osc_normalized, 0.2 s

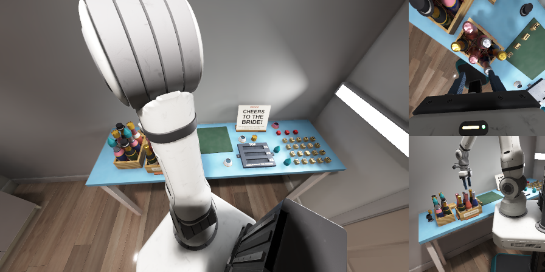R 368 -167 255, 1 0 -100, -18 -98 0, 53. Base. Head -57 49. Camera -34 85 765, 36 -55 -75, -84 -55 0

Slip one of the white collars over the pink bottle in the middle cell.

[-0.275, -0.155, -0.049, 0.000, 0.000, 0.000, 0.03, 0.000, 0.000, 0.000, 0.000, 0.000]
